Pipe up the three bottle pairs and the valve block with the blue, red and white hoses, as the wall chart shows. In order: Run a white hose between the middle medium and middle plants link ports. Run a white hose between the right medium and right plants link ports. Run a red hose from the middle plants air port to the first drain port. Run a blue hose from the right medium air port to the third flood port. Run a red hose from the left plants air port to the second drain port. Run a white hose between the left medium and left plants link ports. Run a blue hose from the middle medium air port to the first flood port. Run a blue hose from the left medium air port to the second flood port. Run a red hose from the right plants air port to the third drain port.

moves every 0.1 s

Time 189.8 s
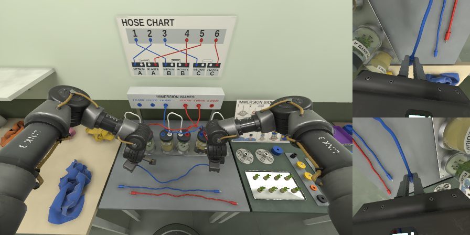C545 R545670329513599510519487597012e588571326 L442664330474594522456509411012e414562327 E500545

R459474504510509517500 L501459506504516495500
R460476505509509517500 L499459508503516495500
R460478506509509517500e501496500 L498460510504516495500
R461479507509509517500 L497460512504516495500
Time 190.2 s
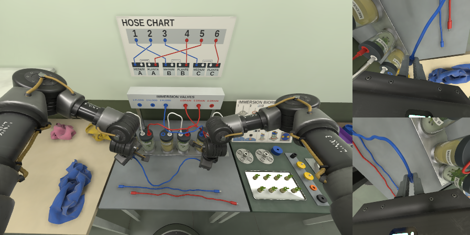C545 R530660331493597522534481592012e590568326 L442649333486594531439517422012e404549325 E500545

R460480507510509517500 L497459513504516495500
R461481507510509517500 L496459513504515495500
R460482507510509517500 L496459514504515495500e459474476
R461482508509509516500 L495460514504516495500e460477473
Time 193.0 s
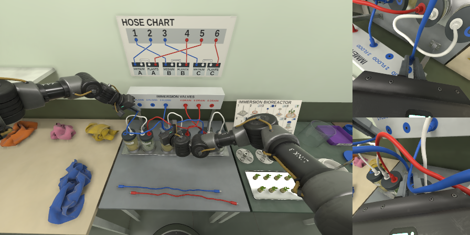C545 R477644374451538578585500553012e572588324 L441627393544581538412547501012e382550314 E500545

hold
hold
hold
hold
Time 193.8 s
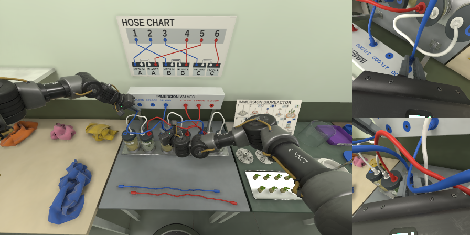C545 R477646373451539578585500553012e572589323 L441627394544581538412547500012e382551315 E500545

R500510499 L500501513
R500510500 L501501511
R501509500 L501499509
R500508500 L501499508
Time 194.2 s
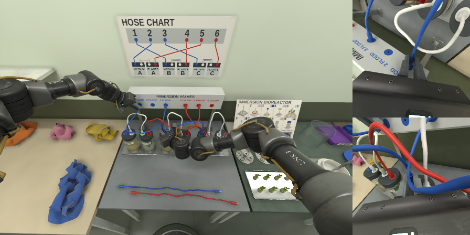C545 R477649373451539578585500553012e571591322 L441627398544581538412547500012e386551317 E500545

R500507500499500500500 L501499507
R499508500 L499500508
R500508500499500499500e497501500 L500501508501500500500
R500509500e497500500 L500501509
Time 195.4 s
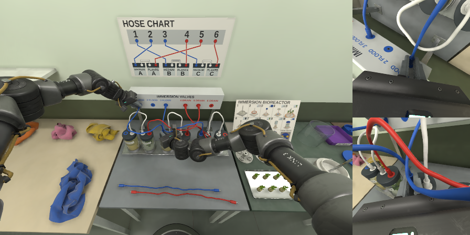C544 R477652376451538579585500553012e569594324 L441628405543581539412547501013e390553322 E500545

R500528500 L500501525
R500528500 L500501524
hold
R499523500 L499501522
R499516500495498497500 L499501516503498499500
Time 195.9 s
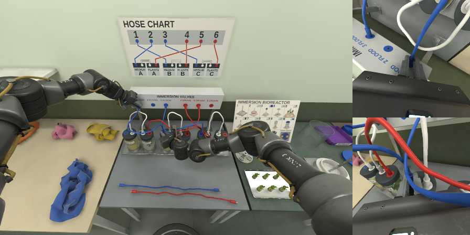C544 R477653377452538579586500552012e569595324 L441628406543581539411546501012e392553324 E500545

R499509500497498498500e502496502 L499501509501499499500
R500502500498498499500 L499501502500500499500
R500497500500498500500 L500501497499500500500
R501496501500499500500 L500501496
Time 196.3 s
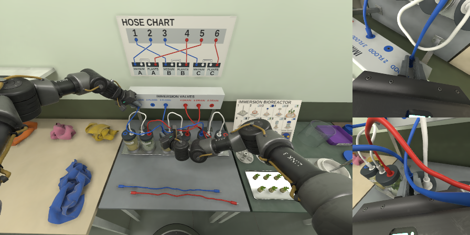C545 R477653373451539578585500553012e570593322 L441627402544581538412547501012e389551319 E500545

R500495501 L500501496
L500501496
R500495501
hold
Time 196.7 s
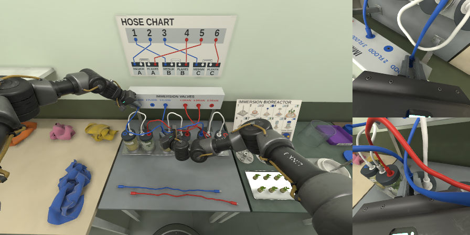C545 R477653373450539578584500554012e570593321 L441627401544581538412547500012e389551318 E500545

R500495500501500500510 L499501496499500500510
R500495500501500501509 L499501496499500500509
R500496500
L500499498
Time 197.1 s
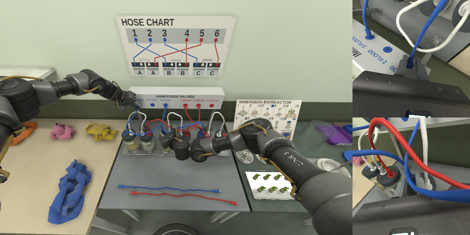C545 R477651373450538578584500554021e570593322 L441627401544582538412547500021e388552318 E500545

R503498495500500499500 L498494498
R509495487 L494486494e489486494
R516491478499499498500 L490476489
R518489471499498497500e520486503 L488469484
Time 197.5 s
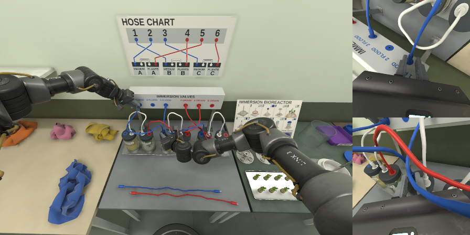C545 R479650370451539578584500554021e574591321 L439624399544582538412547500021e385547316 E500545

R519489467498497496500e521485503 L486466482
R519490466497496494500e522484502 L485464481
R520492465495495492500e525483501 L485466478
R522493464494493489500e527479501 L486465474499499500500
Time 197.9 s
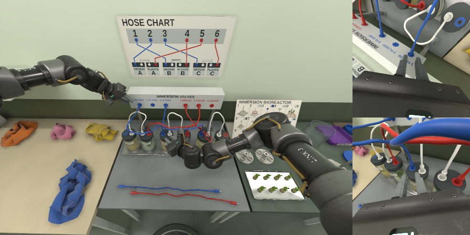C545 R487646356450546573581495558021e582585323 L433610392544582538412547500021e376540310 E500545

R524496464492491487500e528476501 L488468468498496501500
R526497468492490486500e525471502 L490474463497492501500
R527500474491489485500 L492483459495488502500
R527502479491489484500 L493491458494486502500
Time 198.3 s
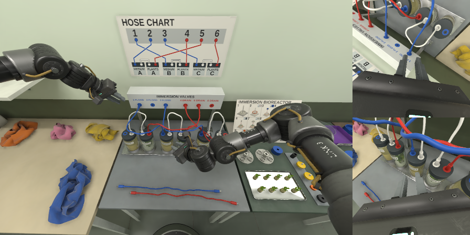C545 R496644344451561562572488569021e591575324 L429599378539583539412546490021e367533300 E500545

R527504484490489483500 L494497458494484503500
R529505486490489483500 L496501457493483503500
R529506488490490483500 L497504457493482503500
R530507488491490483500 L498507457492481503500e499490495
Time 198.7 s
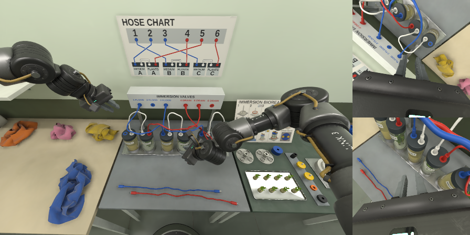C545 R507646338457577547558483580021e593562326 L428599362527588539415541467021e363530294 E500545

R529507489491490484500 L498512458492481503500e501491498
R528507489491490484500 L498516461492481503500e505493503
R528508489491490485500 L498522464493481503500e509497508
R527508489492491485500 L498527467493481503500
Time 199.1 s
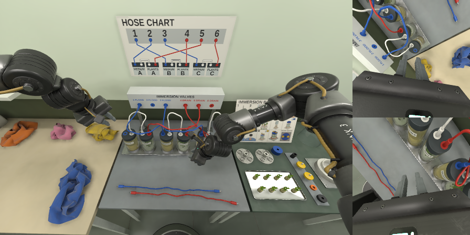C545 R518648334469589533542482589021e591553327 L427605346514592536425534443021e364528295 E500545

R527509489492491486500 L498532470492481503500
R526510489492491487500e493489502 L499536472492481503500
R526511489493492488500 L499541475492481503500
R526511489493492488500 L499545477493481503500
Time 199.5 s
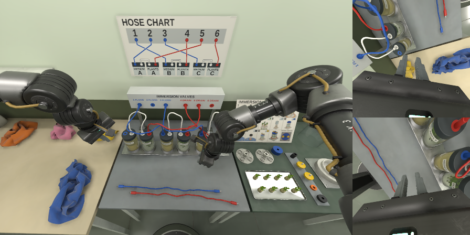C545 R528652330482596521529485595021e589548327 L426618335502596529441525423021e370531302 E500545

R526511488493493488500e499506501 L499548480493481503500
R526512487493492488500e501512501 L499552481493480503500
R525514485494493489500e499512501 L499554482493481503500
R523517485495493490500e496512501 L498557481493481503500
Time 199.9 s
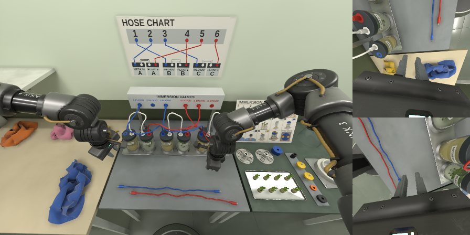C545 R538657325496599511517490598021e589552327 L426638328492598519463515408021e378542311 E500545

R521519483495493490500e496519501 L498556481493482503500
R519522481494493490500e496524501 L498556480494483502500
R516524479495494491500e491525501 L498552479495486502500
R513526478496495492500e490529500 L499549479495488502500
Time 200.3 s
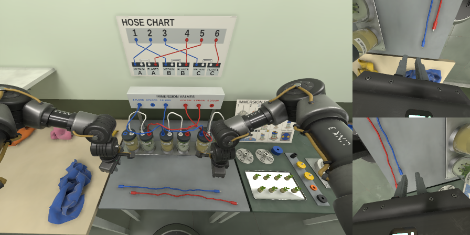C545 R545665318508600504507495600021e587559327 L425659320486599508484506402021e384558316 E500545

R510529476496496493500e493536498 L499547479496489502500
R507529477497496494500e491536497 L499542480497491501500
R505526479498497495500 L500534483498493501500
R503522482498498496500 L500526486
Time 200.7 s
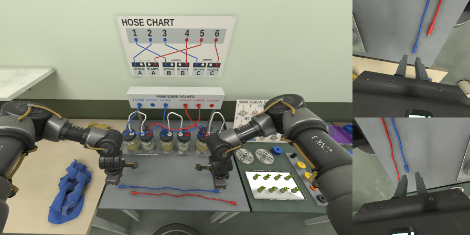C545 R549676309516599501501499600021e584572326 L424676313483598501496501400021e387571316 E500545

R501514488499499498500 L500515492499498500500
L500507496
hold
R500500500
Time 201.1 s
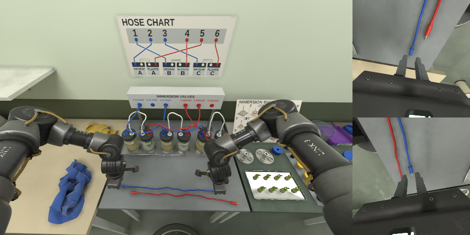C545 R549679306518598500500500600021e582576326 L425680311483598500498500400021e388575315 E500545

hold
hold
hold
R502506500500501495500 L498506499500500505500
R504513500500502491500 L497514499501500510500
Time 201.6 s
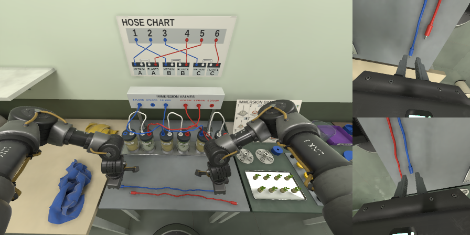C545 R549680306519598500501500600021e581576326 L424680311481598500498500400021e389575316 E500545

R505521499499502487500 L496522499501501513500e539520512
R507525499499502487500 L495525501501501513500e539522509
R505526500500502489500 L495525500500501511500e532522505
R504524499500501492500 L497524500500501508500e523521501
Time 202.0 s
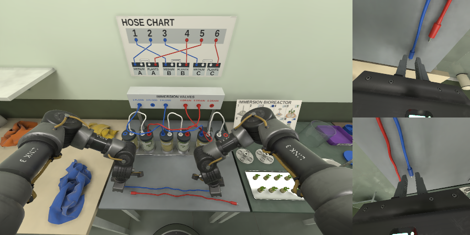C545 R551689306535594498504500600021e569584325 L423689311466594501497500400021e403583319 E500545

R502519499 L498519499e514515499
R502513500500500498500 L499513500e507510498
R501506500
L500502500
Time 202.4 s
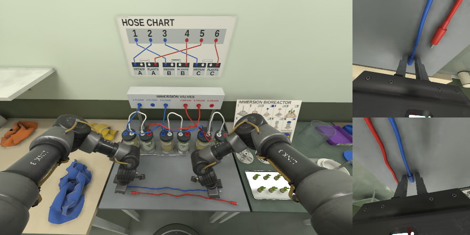C545 R552694306539592498504500600021e566589324 L422694311462592501496500400021e407587319 E500545

hold
R500501500500500500479 L500502500500500500479
hold
hold
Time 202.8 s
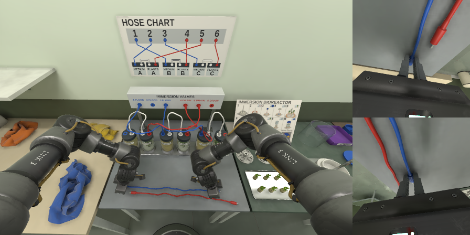C545 R552694306539592498504500600012e565589324 L422694311462592502496500400012e407588320 E500545

hold
hold
hold
R495489502500499501500 L503491501501499499500
R490477503501498501500 L505480502501498497500
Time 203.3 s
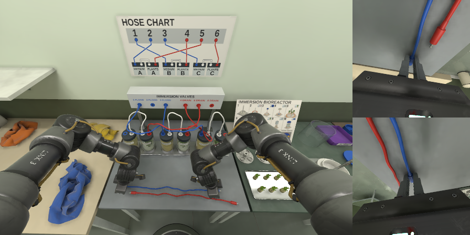C545 R551692306538592499503500600012e565588324 L423693311462593502497501400012e407587319 E500545

R483467506502495502500 L506470504502497495500
R479466507502493502500e481468510 L505469505503496494500
R476465510503491502500e474461511 L505470506504496492500
R474465511503490503500e472462508 L504471507505495490500
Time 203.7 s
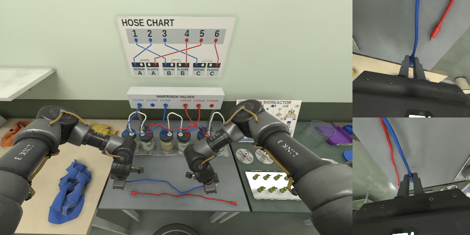C545 R543679309535593506494496600012e559577328 L425681313470595504502505400012e401578320 E500545

R471465513504488503500e475464506 L503472509506494488500
R468464515504486504500e471457504 L503472511507493487500
R465463517505485504500e471457502 L502474512507492486500
R463462518505484505500e474458499 L501474512507491484500
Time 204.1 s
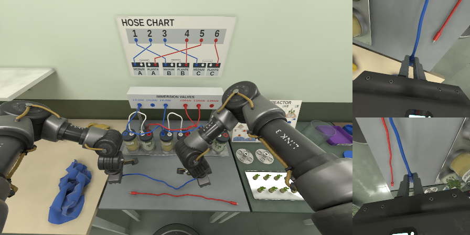C545 R531665315528594517476490596012e548561329 L426671317486598511513513402012e387569316 E500545

R461461519505483505500 L499474513508491483500
R460459521506482506500 L498474515509491483500
R459459521506482506500 L497477514509491483500
R460458522506482506500 L496478515508491482500
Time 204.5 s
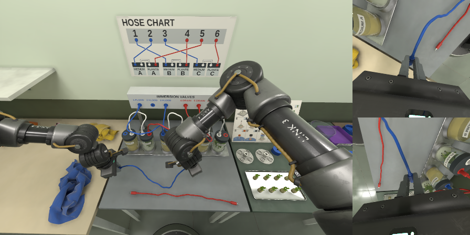C545 R515650323516594529455481587012e543547328 L425661322506597522529519406012e369564303 E500545

R460458523506482506500 L494479515509490482500
R459458523506482506500 L494479516509490482500
R459458523506482506500 L494480515509491482500
R459458523507481506500e501469493 L493481515509491482500
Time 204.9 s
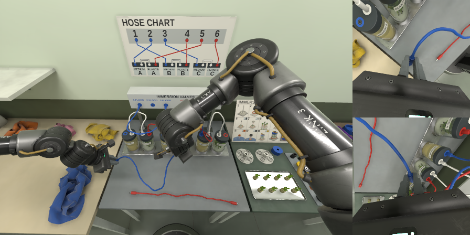C545 R499633332501592539437470572012e542534326 L423653328525590535545521413012e354563285 E500545

R459459524507481506500 L492482515509490482500
R459459525506481506500e509480496 L491482516509490482500
R461459527506482506500e514486499 L491482517509490482500
R464461529506482506500 L492483519509491482500
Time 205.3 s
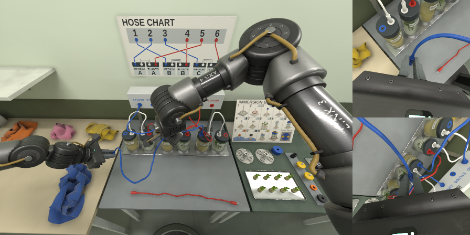C545 R484618341484588544424460552012e545525325 L419646335539578549560518422012e346564270 E500545

R467463532507481506500 L493483521509491482500
R469466534506481506500 L493484523510490483500
R473469539506481506500 L493484526510490482500
R479475544506482506500 L494485529509490483500
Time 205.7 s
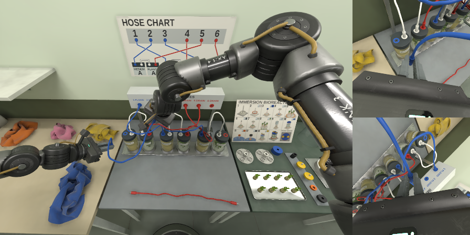C545 R472605355466583545417451528012e551523325 L416640344548560563573512433012e343565263 E500545

R491485552506483506500e525510506 L495488534508491484500e503507507
R500495558505484505500 L498490538507492486500
R509507560504487504500 L501494540506493488500
R509518558504489504500 L504495541505494489500
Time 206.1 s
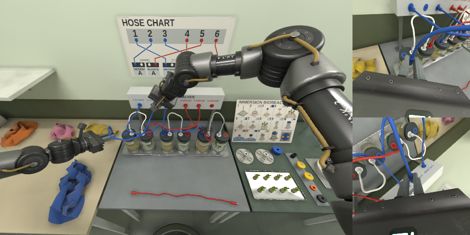C545 R471603376453578541417445509012e559528327 L415637358551545573581503442012e345569267 E500545

R500531546503492503500 L506498538504496492500
R489540534503494502500 L507500534503497494500
R478543517502496501500 L508503525502498497500
R474542507 L508506518
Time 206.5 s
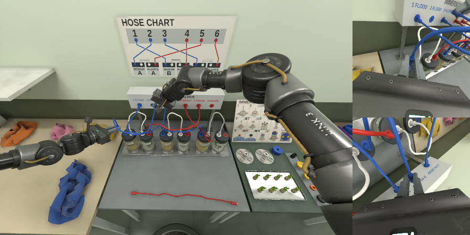C545 R467617388448575540418443500012e555543329 L418637370551539577583499444012e350574275 E500545

R476535505 L508511512
R482529507 L508515509e510509514
R489518511 L505517505e509510511
R496510511 L503515503e507508508
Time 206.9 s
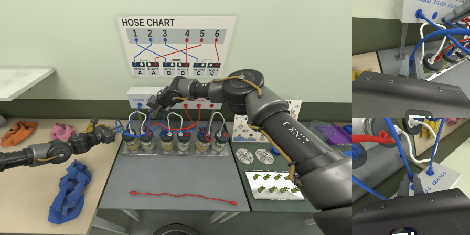C545 R460627392448575540418443500012e545552329 L420643374551539577583499445012e354578280 E500545

L502510501
hold
hold
R499500499 L499499499
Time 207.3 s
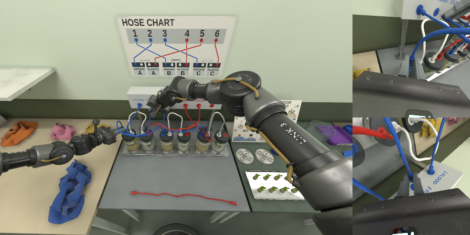C545 R460627393448575540418443500012e543554329 L420645374551539577583500445012e355579281 E500545

R499500500 L499499499
hold
hold
hold
hold
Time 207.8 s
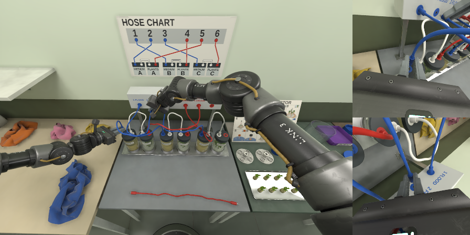C545 R460627393448575540418443500012e543554328 L420645374551539577583499445012e355579281 E500545

R502500500 L502500500
R502500500
hold
hold
L500499500
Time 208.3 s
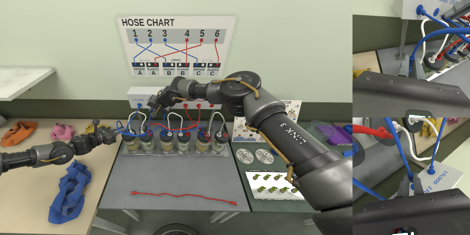C545 R461627393448575540418443500012e544554329 L421645374551539577583499445012e355579281 E500545

hold
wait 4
R499499505 L500504499
R499499510 L499508499
R500500512 L500511500
